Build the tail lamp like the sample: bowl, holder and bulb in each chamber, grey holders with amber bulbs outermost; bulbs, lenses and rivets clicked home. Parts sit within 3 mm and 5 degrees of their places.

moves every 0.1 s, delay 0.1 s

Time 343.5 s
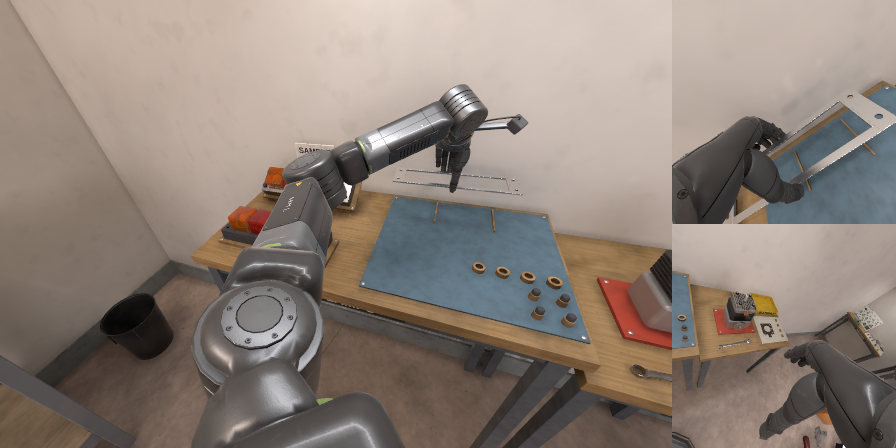C538 R598537249500600500593500537096t515488623i521606624m504606625r487607622l472604602e594520169 L563586404501600501465501406075t516495625i521404627m504406625r487406621l472407608e480560359 E569536

L446476493
L445478493
L444480492
L444482492
L443483492
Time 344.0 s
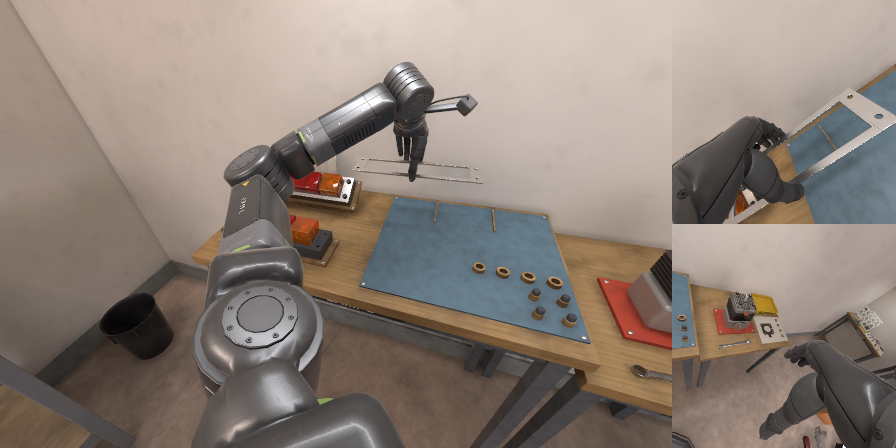C538 R599537249500600500593500537096t515488623i521606624m504606625r487607622l472604602e594520169 L536576401500600501464501407075t516495625i521404627m504406625r487406621l472407608e456555355 E569536

L443485493t497480499m501511500r501505500e452495482
L443486493
L443488493
L443489493
L443490492
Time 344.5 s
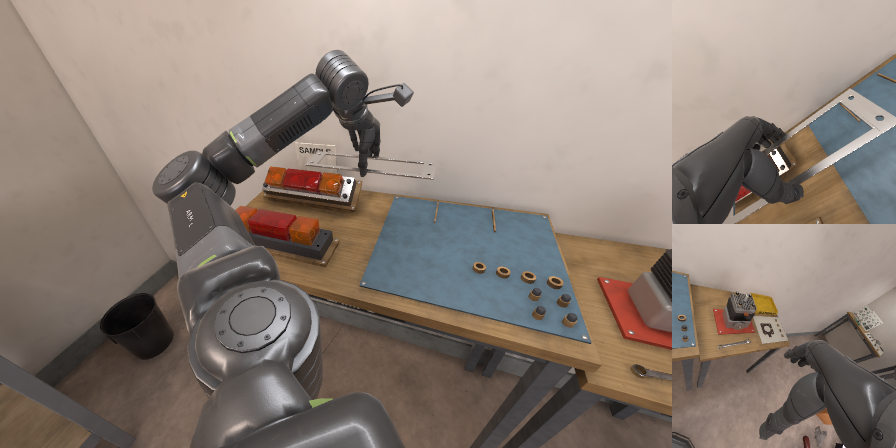C538 R599537249500600500593500537096t515488623i521606624m504606625r487607622l472604602e594520169 L504570398500600500464500407075t515495625i521404627m504406625r488406621l472407608e433553344 E569536

L442491492e463505470
L442493493
L442496493
L443498493
L443501493
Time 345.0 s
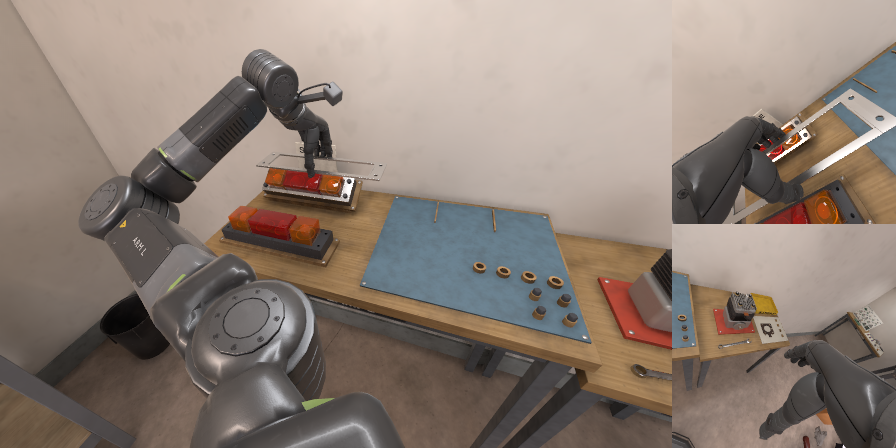C538 R598537249500600500593500537096t515488623i521606624m504606625r487607622l472604602e594520169 L478568394501600500464500407075t515495625i521404627m504406625r488406621l472407608e415555327 E569536

L443505493e478512468
L445511493e480516467
L449520494e482518466
L461532495e486520469
L478544497e492523477
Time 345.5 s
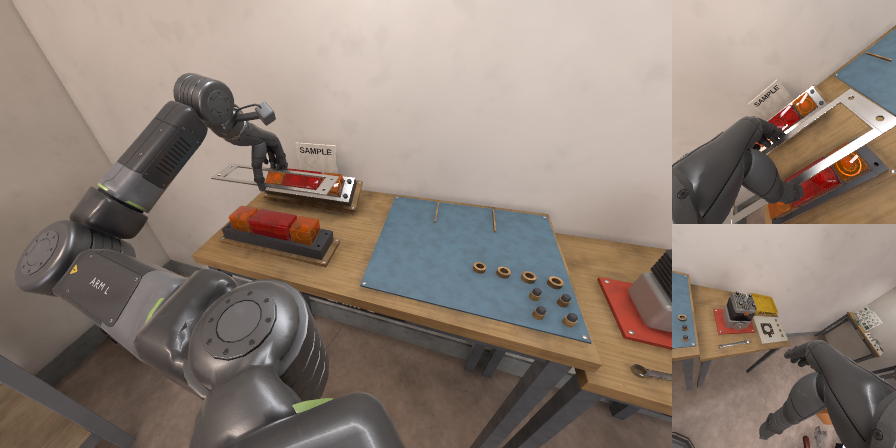C538 R599537249500600500593500537096t515488623i521606624m504606625r487607622l472604602e595520169 L452576392501600500465500407075t515495625i521404627m504406625r488406621l472407608e406563311 E569536

L492548498e496524483
L499543499500500501500
L502531499t500480499i499504501r500506501
L502520499
L501510500
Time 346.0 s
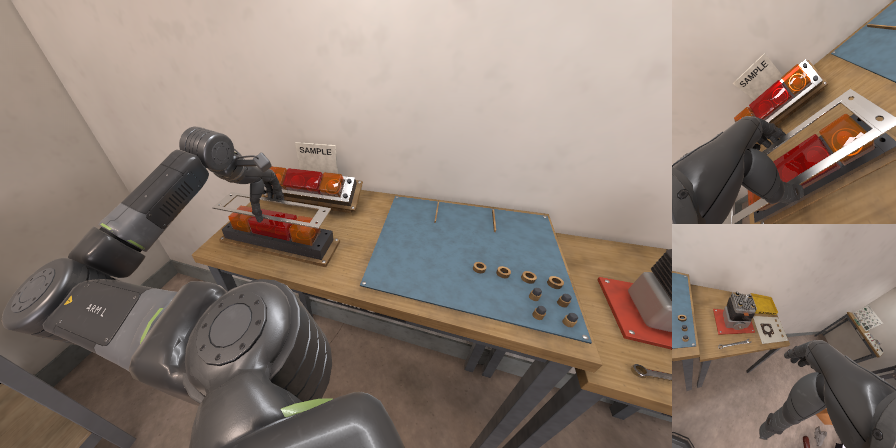C538 R599537249500600500593500537096t515488623i521606624m504606625r487607622l472604602e595520169 L450595391500600500464500407075t515495625i521404627m504406625r488406622l472407608e404571304 E569536

L501503500
L501500499
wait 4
L502499500
L503499501
hold
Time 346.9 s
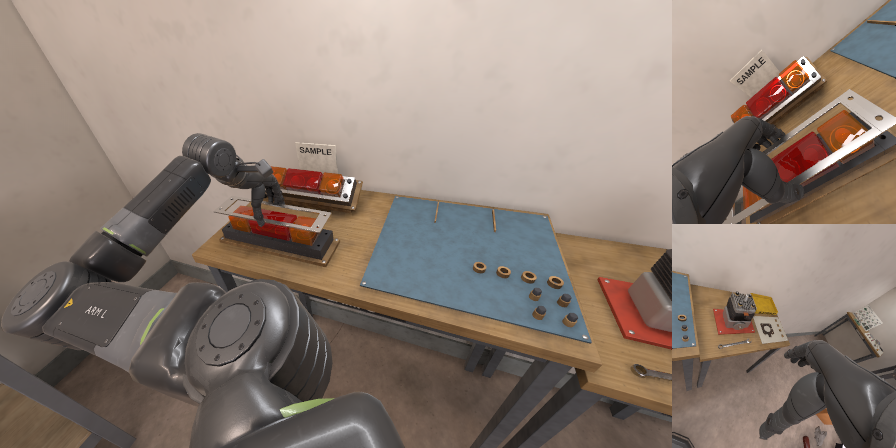C538 R598537249500600500593500537096t515488623i521606624m504606625r487607622l472604602e595520169 L450596391500600500464500407075t516495625i520404627m504406625r488406622l472407608e404572304 E569536

Lt498480499i500505501m500510500r501504500
hold
hold
hold
hold
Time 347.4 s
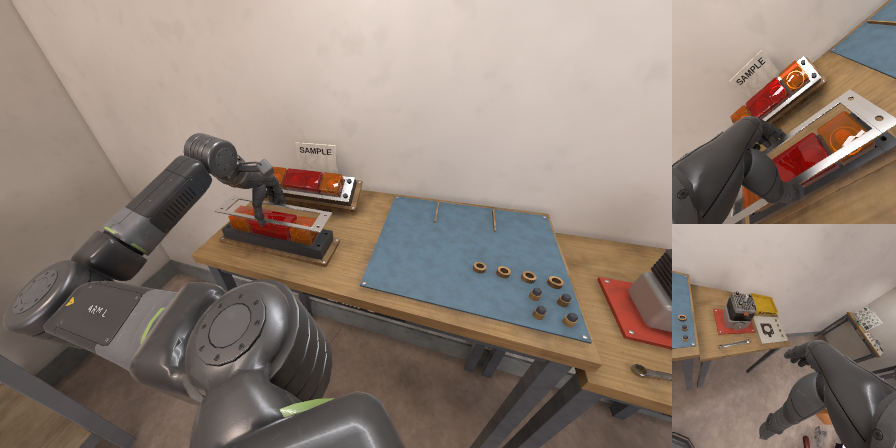C538 R598537249500600500593500537096t515488623i521606624m504606625r487607622l472604602e595520169 L450596391500600500464500407075t515495625i521404627m504406626r488406622l472407608e404572305 E569536

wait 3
L500501499497502499500
L500504499493503498500
L500505499493503499500
L501505500495501500500
L501504500498500501500
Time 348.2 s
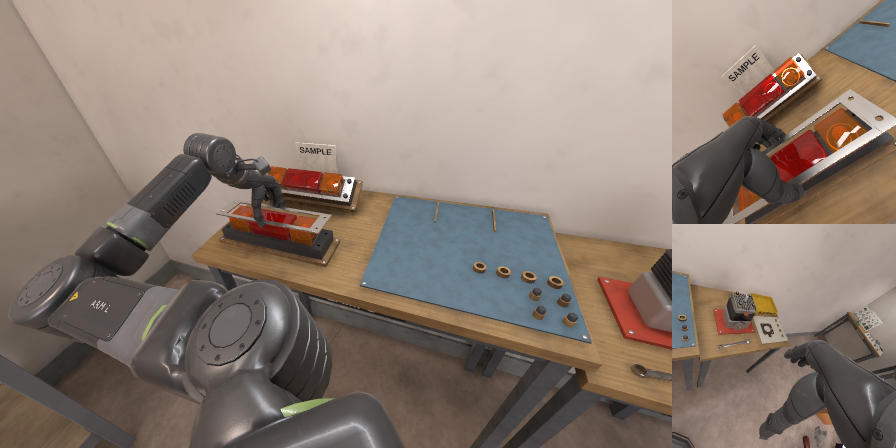C538 R598537249500600500593500537096t515488623i521606624m504606625r487607622l472604602e595520169 L450599391501600492461493408075t515495625i521404627m504406626r488406622l472407608e405571307 E569536

L501503499
L501501497
L500500496
L500501496503500499500r500505501
L500502498505500498500
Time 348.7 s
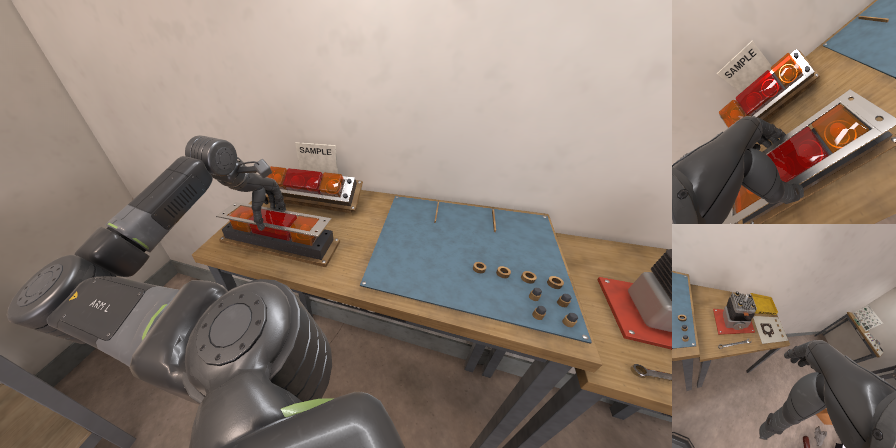C538 R598537249500600500593500537096t515488623i521606624m504606625r487607622l472604602e595520169 L449600390501600493462494408075t515495625i521404627m504405626r488406622l472407608e405572305 E569536

L501503499505500498500
L501504499504500499500
hold
L502500500
hold
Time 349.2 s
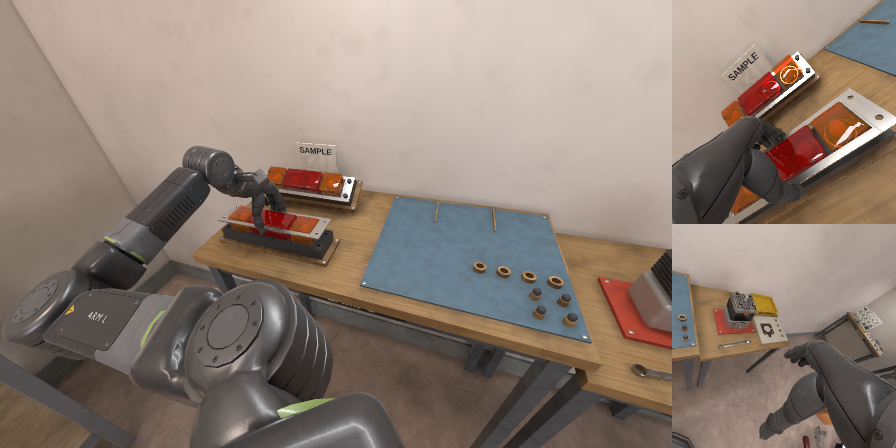C538 R599537249500600500593500537096t515488623i521606624m504606625r487607622l472604602e595520169 L449602390503600498461499408075t515495625i521404627m504406626r488406622l472407608e404574302 E569536

hold
hold
L502503500501500500500
L502508500502500501500
L501513500
L501514500e502510498
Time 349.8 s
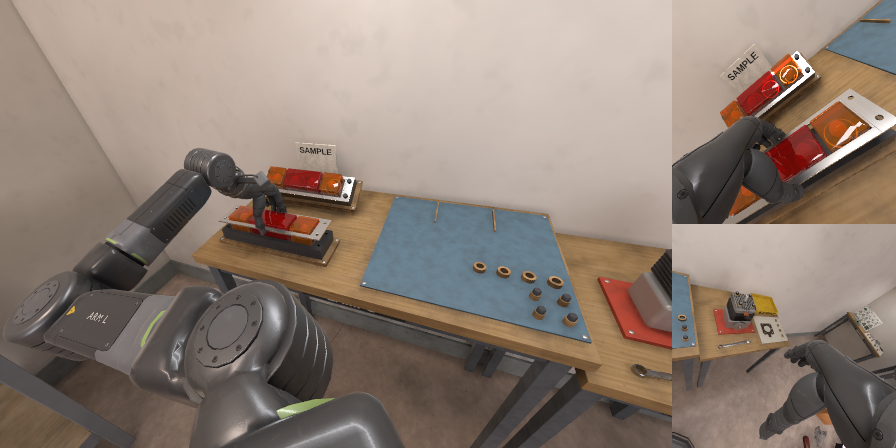C538 R598537249500600500593500537096t515488623i521606624m504606625r487607622l472604602e595520169 L450604391503600500461501408075t515495625i521404627m504406626r488406622l472407608e404576302 E569536

L501512500e502510498
L502509500e501505499
L502505500e500501499
L501504500t499485500i500503501m501508500r500503500
L501501500t500495500i500501500m500503500r500501500
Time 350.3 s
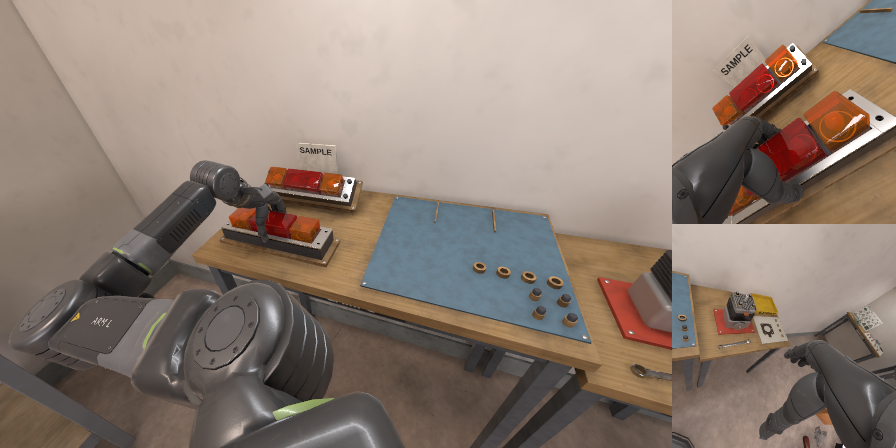C538 R599537249500600500593500537096t515488623i521606624m504606625r487607622l472604602e595520169 L450610391503600500461501408075t515495625i521404627m504406626r488406622l472407608e405578301 E569536

Lt500501500i500499500m500499500r500499500
Li500498500m500498500r500498500l500499499
Lt500501500i500497499m500497500r500497500l500498499
Ll500497499
Li500499500m500498500
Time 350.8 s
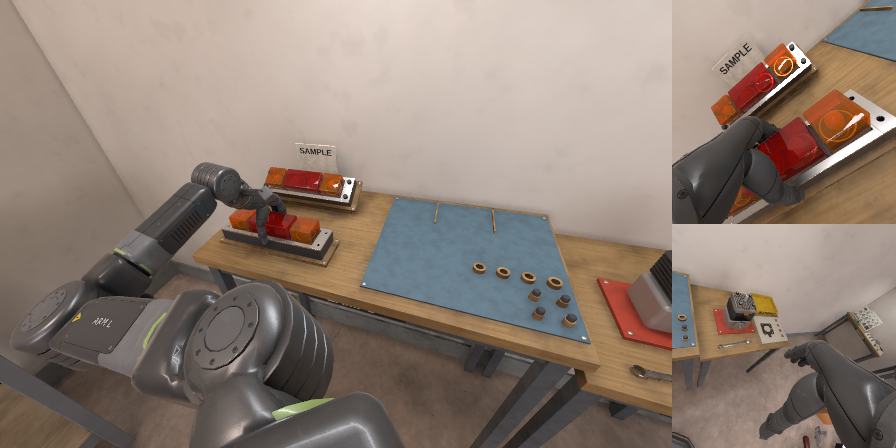C538 R599538249500600500593500537096t515488623i521606624m504606625r487607622l472604602e595520169 L450610391502600500461501408080t515499625i521402627m504404626r488404622l473408608e405579301 E569536

Li500501500l499496498
Li500503501l500498499
Li500504501l500499500
L501497499i500504500
L501487499500500501500i500504500
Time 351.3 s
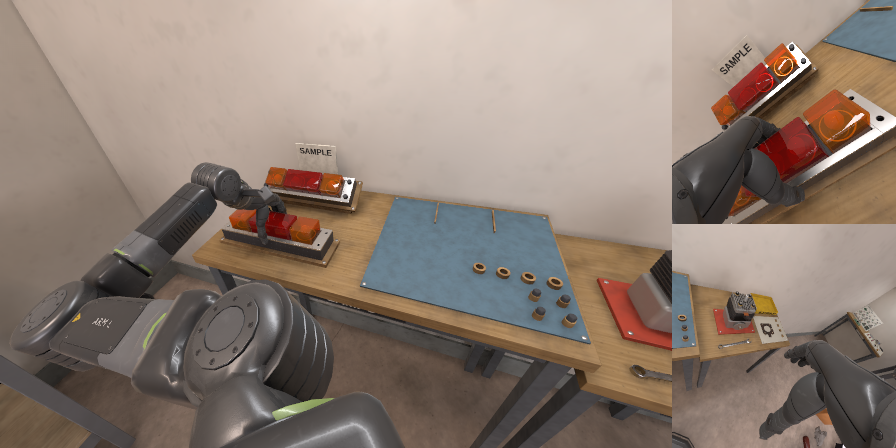C538 R599537249500600500593500537096t515488623i521606624m504606625r487607622l472604602e595520169 L450610391503600500461501408080t515499624i521404627m504402626r488403622l472405607e405579301 E569536

L502474499500500503500i500503500
L502462499i500503500
L502459499t500504501i500500499r500499500l500498499e500485509
L501471499t500505500i500496499l500497499
L502487500i500495499r500498500
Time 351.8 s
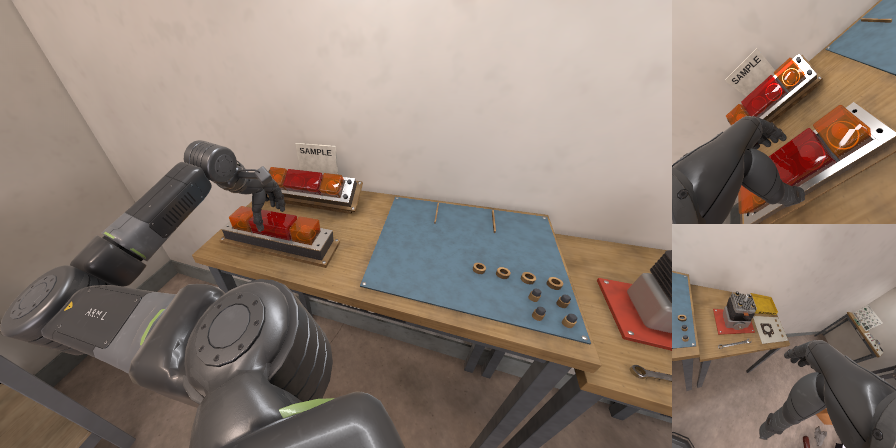C538 R599537249500600500593500537096t515488623i521606624m504606625r487607622l472604602e595520169 L450595391500600500461500408081t515501625i521408627m504402626r488403622l472403606e404571304 E569536

Lt500502499i500495499
Lr500499499
hold
Lt500501500m500499500
Lt500502500i501497500m501498500r500508500l500501500
Lt500505500i502495500m501495500r500534493l502519504
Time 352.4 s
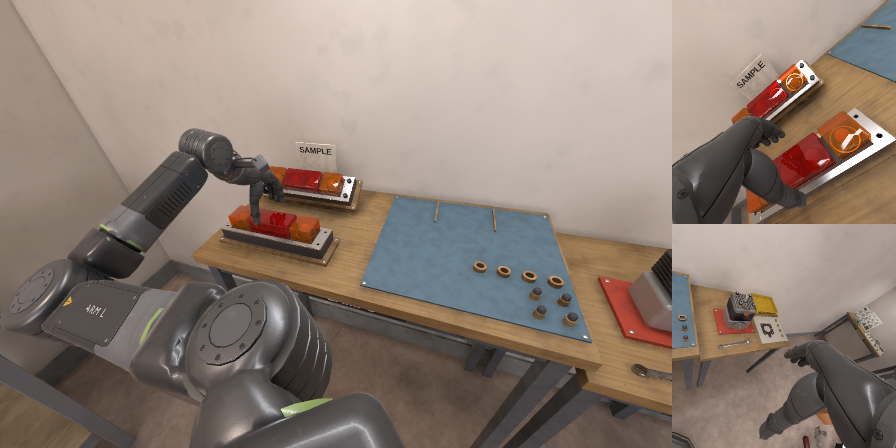C538 R598537249500600500593500537096t515488623i521606624m504606625r487607622l472604602e595520169 L449594391500600500461500408088t515505624i521402625m504402626r488402621l472402606e404571305 E569536

Lt500506499i503493499m502493499r501554471l505548494
Lt500505499m502494500r502547454l507556467
Lr502524454l504535453
Lm501498500r500506474l501511461
Lr501500490
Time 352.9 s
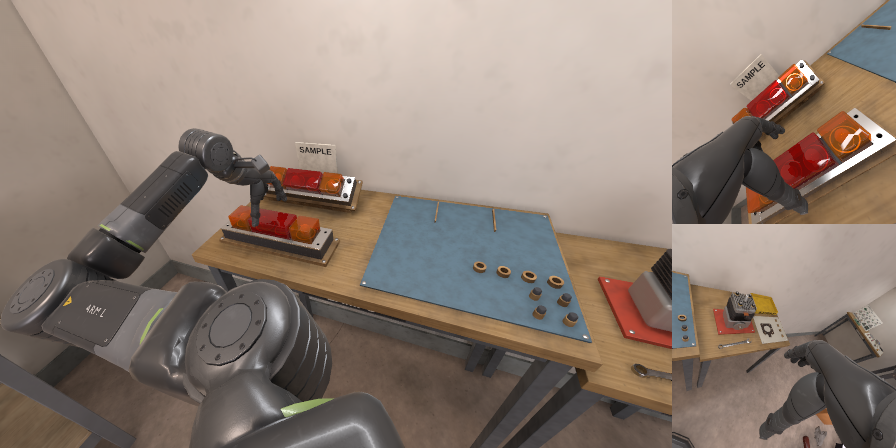C538 R598537249500600500593500537096t515488623i521606624m504606625r487607622l472604602e595520169 L449594391500600500461500408096t515512623i524395624m506394626r490460572l479462570e404571305 E569536

Lr500499497
L506498497r501500498l501500498
L516495494r500500499
L530494488t500495501i500505501m500506500
L544495483500501500500t500489501i500511501m500511500
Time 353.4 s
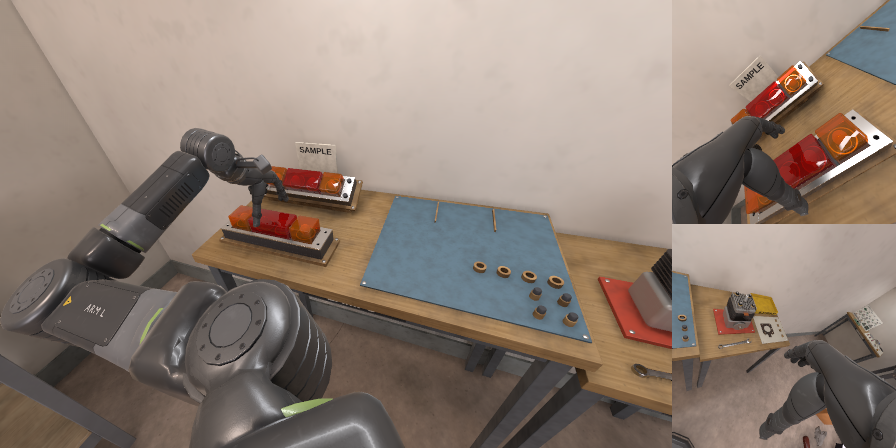C538 R598537249500600500593500537096t515488623i521606624m504606625r487607622l472604602e595520169 L453593389500600500462500408096t515512623i524395624m507394625r490460566l479462560e404570305 E569536

L553497479500502500500t500489501i500512501m500512500e505499514
L556499478500503500500t500488500i500511500m500512500e508500519
L556501478500503500500t500488500i500511500m500512500
L556502478500503500500t500488500i500510500m500512500
L555501478500503500500t500487500i500511500m500512500
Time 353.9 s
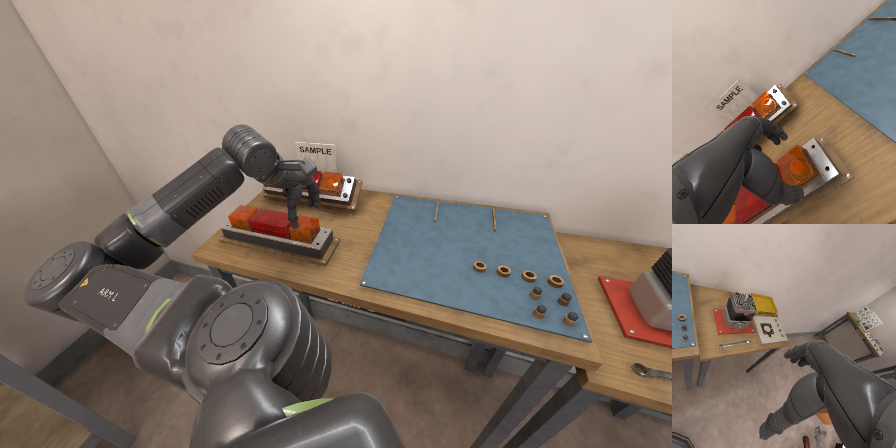C538 R598536249500600500593500537096t515488623i521606624m504606625r487607622l472604602e594520169 L481593378500600500458500409062t515492624i524415626m506415625r490460566l479461560e408567315 E569536

L556502478t500489500i500511500m500512500e520494535
L555503478500502500500t500490500i500511500m500512500
L555503479500503500500t500491500i500512500m500512500
L555504478500503500500t500491500i500506500m500505500
L555504478500503500500t500497500i500505500m500504500
